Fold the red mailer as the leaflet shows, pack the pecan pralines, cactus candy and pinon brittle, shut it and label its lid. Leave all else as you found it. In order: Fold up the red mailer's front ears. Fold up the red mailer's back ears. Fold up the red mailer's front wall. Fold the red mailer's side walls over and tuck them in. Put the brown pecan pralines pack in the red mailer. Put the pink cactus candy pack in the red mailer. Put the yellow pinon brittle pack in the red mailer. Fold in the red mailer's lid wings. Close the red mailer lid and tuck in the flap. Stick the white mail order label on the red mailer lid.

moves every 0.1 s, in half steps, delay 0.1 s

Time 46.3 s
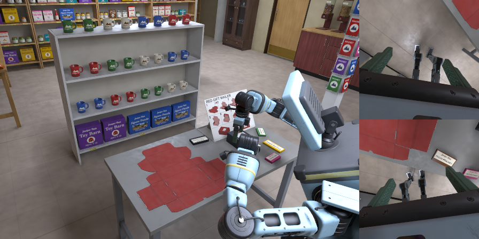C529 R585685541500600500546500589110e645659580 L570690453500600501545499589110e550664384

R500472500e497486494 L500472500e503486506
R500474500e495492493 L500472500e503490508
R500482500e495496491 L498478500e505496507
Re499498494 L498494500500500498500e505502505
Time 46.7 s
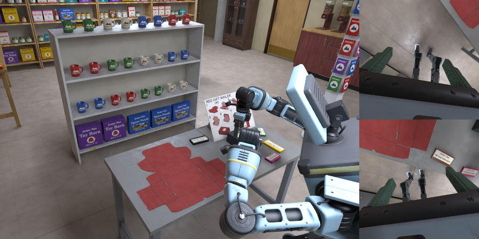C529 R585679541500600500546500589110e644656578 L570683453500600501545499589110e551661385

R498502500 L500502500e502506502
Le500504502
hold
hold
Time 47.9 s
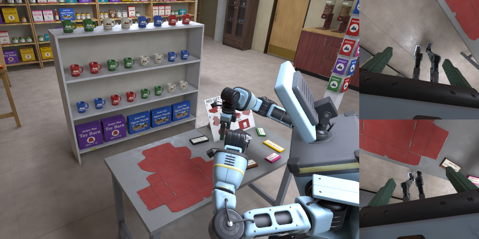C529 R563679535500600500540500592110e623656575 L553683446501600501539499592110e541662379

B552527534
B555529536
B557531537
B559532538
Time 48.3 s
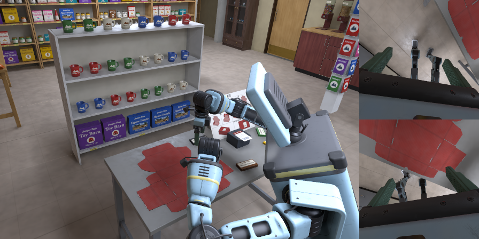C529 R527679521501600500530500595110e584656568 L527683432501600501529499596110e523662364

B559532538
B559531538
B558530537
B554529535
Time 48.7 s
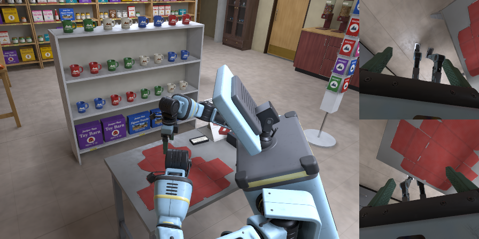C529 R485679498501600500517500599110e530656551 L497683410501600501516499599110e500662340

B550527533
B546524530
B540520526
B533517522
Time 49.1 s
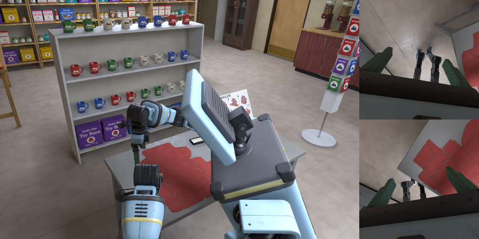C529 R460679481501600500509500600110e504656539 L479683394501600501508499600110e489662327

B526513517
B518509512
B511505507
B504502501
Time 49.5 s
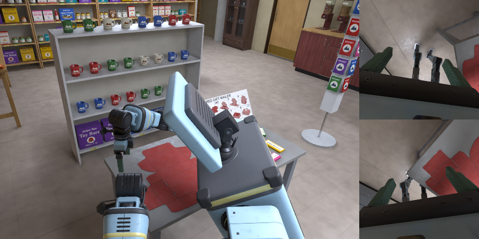C529 R446679470501600500504500600110e484656529 L470683384501600501503499600110e482662316

B501502497
B502504493
B504507489
B506510486
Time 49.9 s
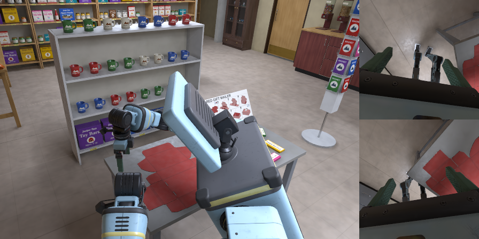C529 R447679472500600500506500600110e485656529 L469683385501600501505499600110e479662316

B508512482
B510514479
B511517475
B512519471
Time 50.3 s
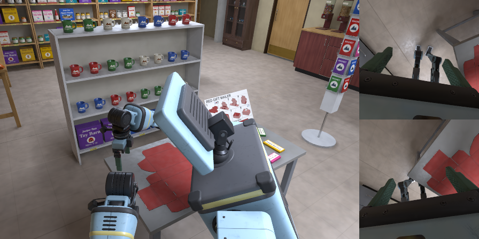C529 R446679474500600500512500599110e488656528 L462683386501600501511499599110e468662316

B514521468
B515523465
B516524462
B518526459
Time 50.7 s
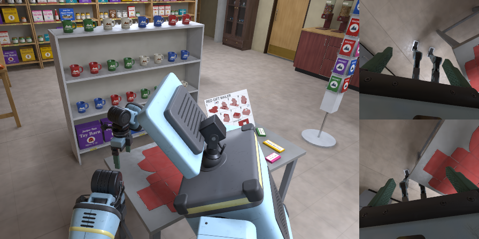C529 R445679476500600500521500598110e491656527 L453683387501600501520499598110e455662317

B520528456
B520530454
B521532452
B522533450
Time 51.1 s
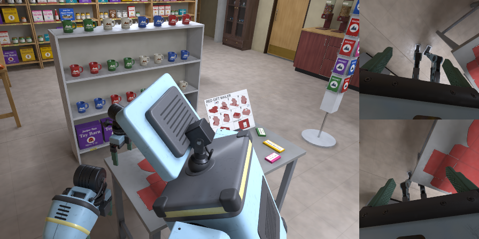C529 R444679482500600500536500593110e498656524 L438683393501600501535499594110e426662324

B523533448
B524534446
B525536444
B525537443
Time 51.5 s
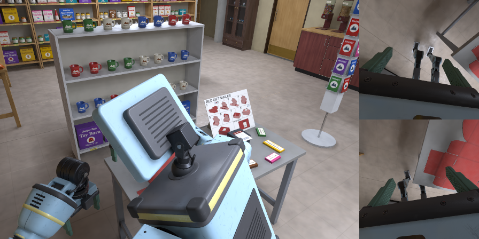C529 R444679487500600500549500587110e503656521 L425683400501600500549499587110e407662331

B526537443
B526537442
B526537441
B526538441
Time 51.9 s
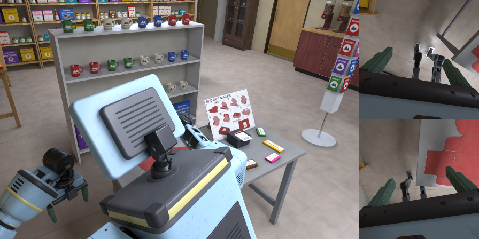C529 R444679493500600500564500577110e509656516 L410683410501600500563499577110e381662346

B526538441
B526538441
B526537441
B526536443
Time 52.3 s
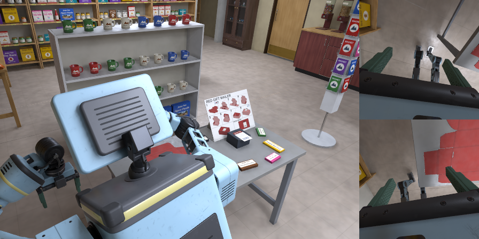C529 R447679499500600500577500564110e514656510 L398683424501600500577499564110e357662367

B525536444
B525536444
B524535446
B523533449
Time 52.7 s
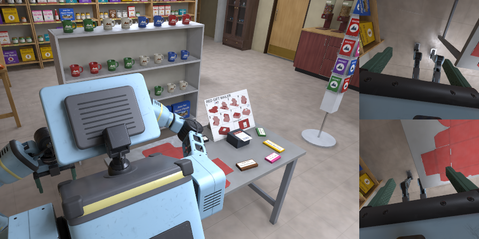C529 R450679505500600500588500547110e519656502 L387683441501600500588499548110e334662396

B522532450
B521531452
B520529454
B519528457
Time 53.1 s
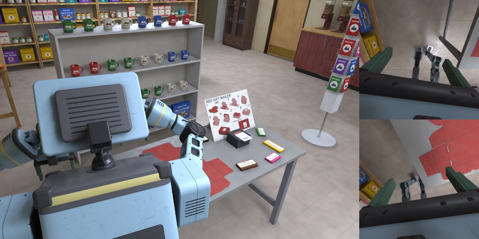C529 R453679509500600500594500534110e521656495 L382683455501600500594499535110e323662418

B517526460
B516524463
B514522466
B513520469
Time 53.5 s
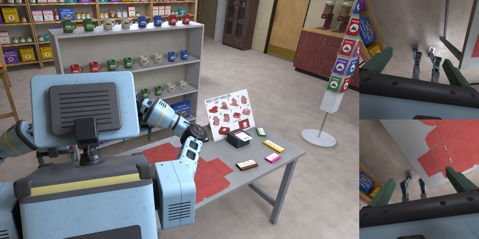C529 R456679511500600500597500523110e522656490 L379683466501600500597499523110e316662437

B512518472
B511516476
B509514479
B507511483
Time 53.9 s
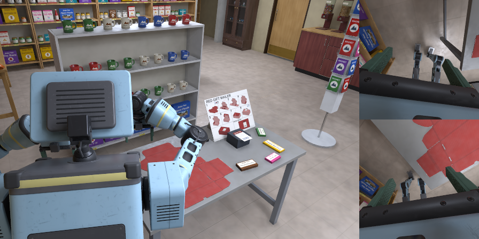C529 R458679513500600499599500515110e522656487 L378683474501600499599499516110e313662450

B505509487
B504506491
B502504494
hold
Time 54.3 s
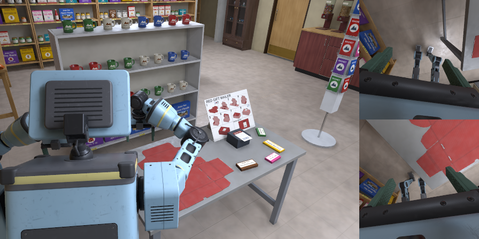C529 R459679514500600499599500512110e522656486 L378683477501600499599499513110e312662454

B504502500
B510505501
B518509500
B525513500
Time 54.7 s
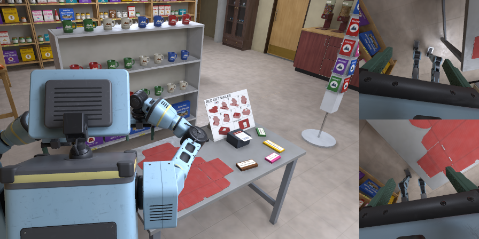C529 R458678516500600500599500512110e521656487 L376683479501600500599499513110e310662456

B531517500
B536520499
B541522499
B546525500
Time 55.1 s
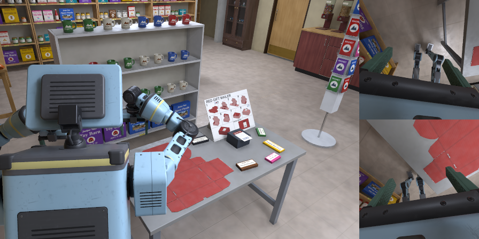C529 R446678532500600500599500512110e509656504 L365683495501600500599499512110e299662473

B550527500
B553529500
R500500500 B557531500
B559532499
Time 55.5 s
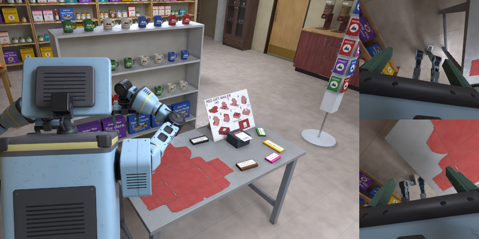C529 R431678554500600500599500512110e494656526 L349683517501600500599499513110e283662495

B560532499
B562533500
B562533500
B560533500
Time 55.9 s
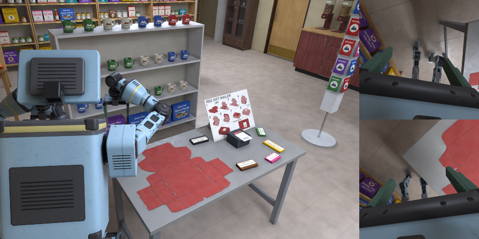C529 R415679576500600500599500512110e481656544 L334683540501600500599499512110e270662514

B559532500
B557530499
B554529499
B549527500
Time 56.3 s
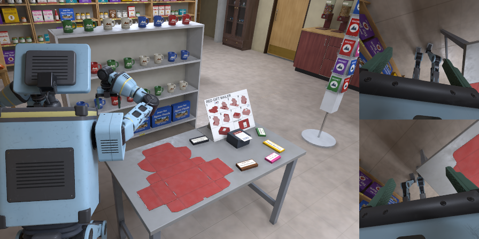C529 R397679603500600499599500511110e460656574 L315683567501600499599499512110e249662544

B546525500
B541522500
B535519500
B530516500
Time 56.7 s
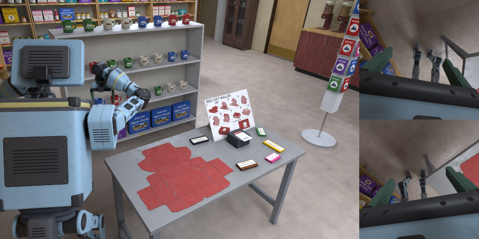C529 R384679620500600499599500511110e447656591 L303683584501600499599499512110e237662562

B523512500
B517509500
B510506500
hold
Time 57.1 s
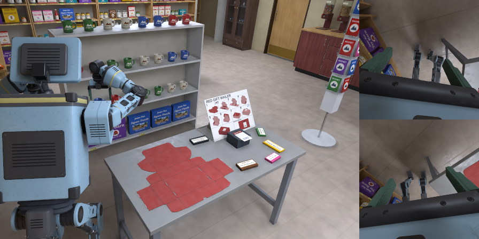C529 R379679627500600499599500511110e443656598 L298683591501600499599499512110e232662568

hold
hold
hold
hold
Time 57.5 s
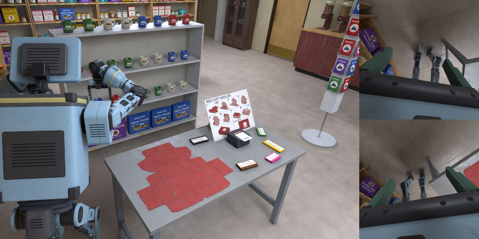C529 R379678627500600500599500511110e442656599 L298683591501600500599499512110e231662569

hold
hold
hold
B502501496
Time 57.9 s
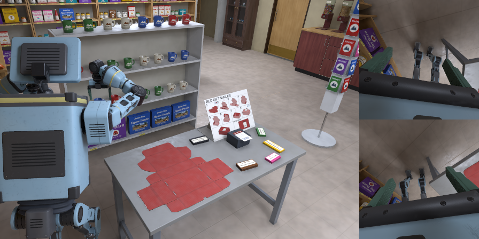C529 R379679627500600499599500511110e442656599 L298683591501600500599499512110e231662569

B507504487
B514509475
B520513463
B526517452
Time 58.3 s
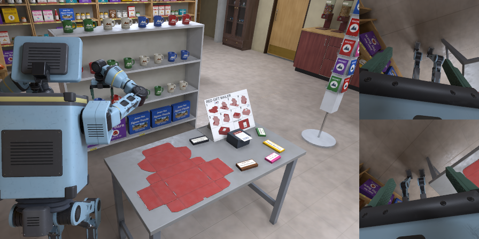C529 R384678629500600500600500506110e444656598 L300683597501600500600499507110e232662576

B532519443
B536521434
B539523429
B541524427
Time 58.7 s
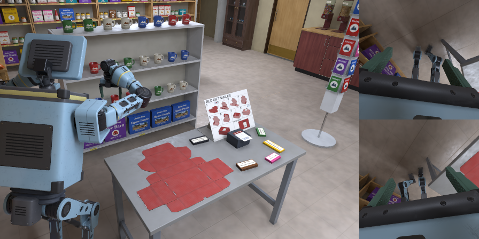C529 R397679635500600500599500487110e451656593 L309683619501600499599499488110e238662608

B541524426
B540523427
B538522430
B536520436
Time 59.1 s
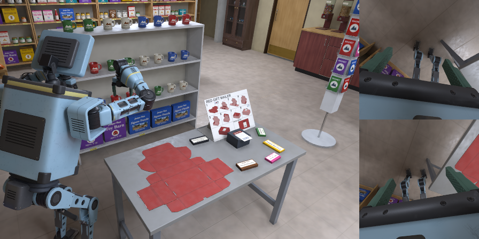C529 R415679638500600500594500465110e458656585 L326683643501600499594499466110e254662648

B531518444
B526516453
B520512463
B513508475
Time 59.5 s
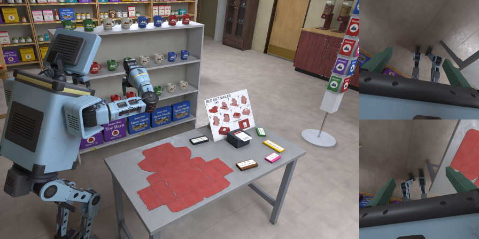C529 R429679638500600499587500450110e462656578 L342683658500600499587499451110e274662677

B506504487
hold
B500500499
B501501498
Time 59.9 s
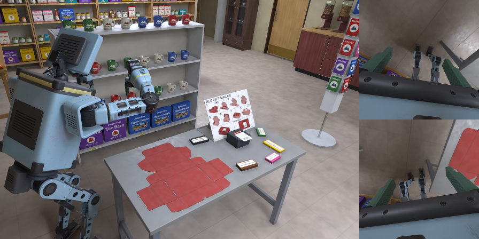C529 R432679637500600499585500447110e464656576 L345683660500600499585499448110e280662684

B503502496
B504503494
B504503493
B504503492
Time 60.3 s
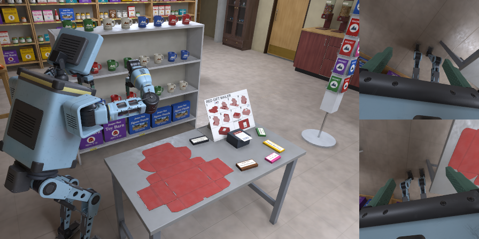C529 R433679637500600499584500446110e464656575 L347683661500600499584499447110e282662686

B505503490
B506504489
B507504488
B507505487
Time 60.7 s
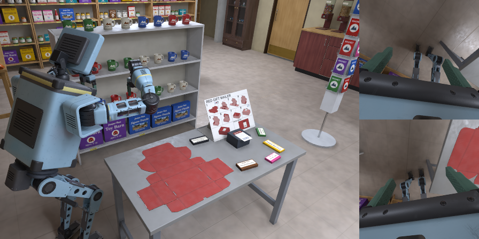C529 R435679637500600500582500443110e464656574 L350683663500600499583499444110e285662689

B507505486
B508505486
B508505485
B508505484
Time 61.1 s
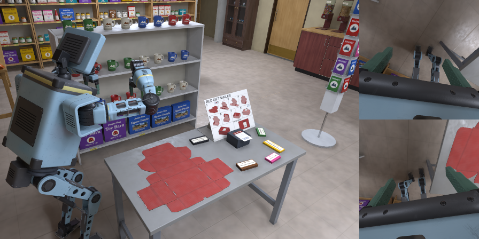C529 R439679636500600500580500440110e465656572 L355683666500600499580499441110e291662695

B508506484
B509506484
B509506484
B509506483
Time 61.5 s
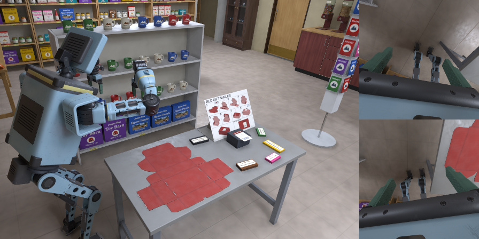C529 R443679635500600500576500435110e466656570 L361683670500600499577499436110e299662703

B509505483
B509505484
B508506485
B508506485
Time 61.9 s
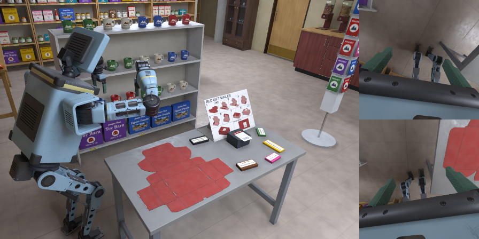C529 R447679634500600500573500432110e466656567 L367683672500600499574499432110e307662708

B508505485
B508505486
B507504487
B506504487
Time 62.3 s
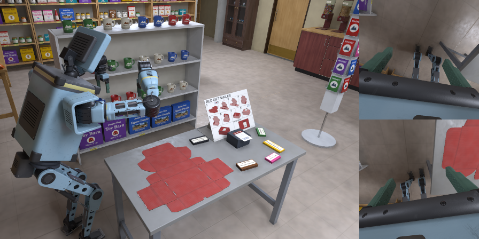C529 R450679633500600500570500429110e467656566 L371683675500600499571499430110e312662712

B506504488
B506504490
B505503491
B504503492
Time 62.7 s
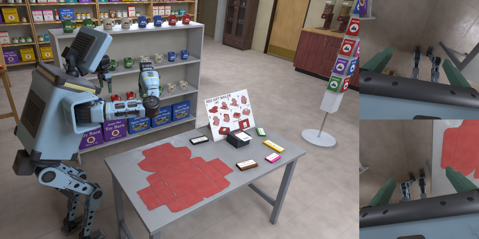C529 R453679631500600500568500426110e467656564 L376683676500600499568499427110e319662717

B503502494
B503502495
B502501496
B501501498
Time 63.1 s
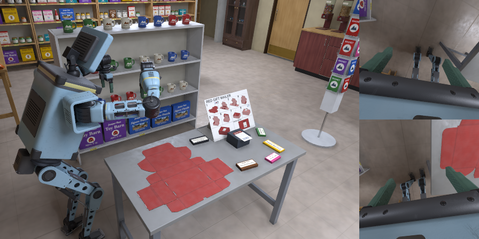C529 R454679631500600500566500425110e467656563 L378683677500600499567499426110e321662718

hold
hold
hold
hold
hold
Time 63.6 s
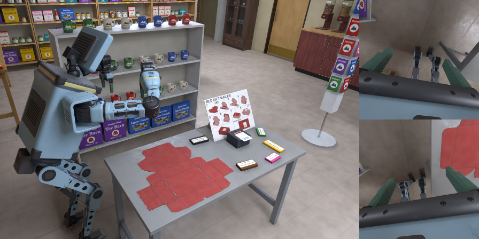C529 R454679631500600500566500425110e467656563 L378683677500600499567499426110e322662718

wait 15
B502505498
B504512495
B507520492
B509526489
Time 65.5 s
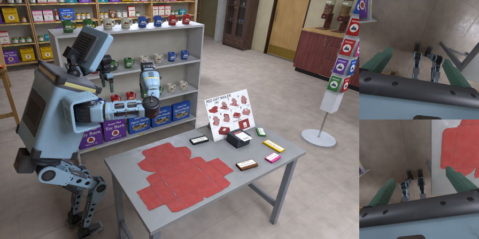C529 R454679632500600500566500425110e466656564 L378683678500600499566499425110e322662721

B510529487
B510529488
B509527489
B507522491
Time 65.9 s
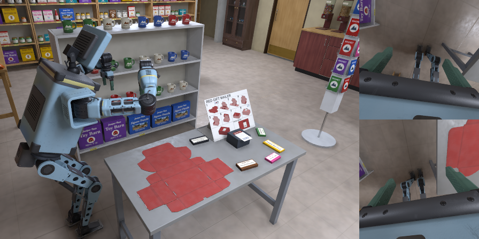C529 R451679640500600500563500422110e460656571 L376683689500600499564499423110e322662733

B505515493
B502507497
B502502497
B504501493
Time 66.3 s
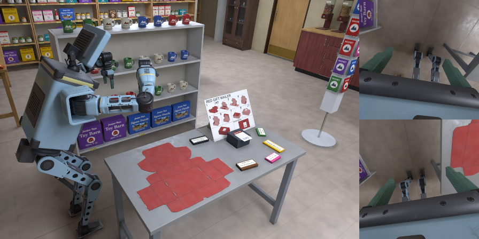C529 R449679645500600499561500421110e457656576 L375683696500600499562499422110e322662740

B508503487
B511506481
B515508474
B519510468
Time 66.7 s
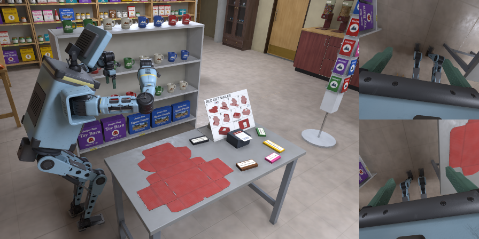C529 R452679642500600500558500419110e458656574 L381683696500600499559499419110e329662743

B522511463
B525513458
B528514453
B531515448
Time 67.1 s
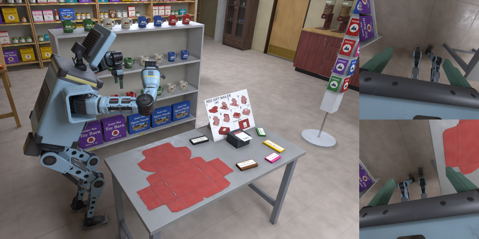C529 R462679636500600500547500412110e459656566 L398683699500600499548499412110e357662753

B533516444
B536517440
B539518435
B541519431
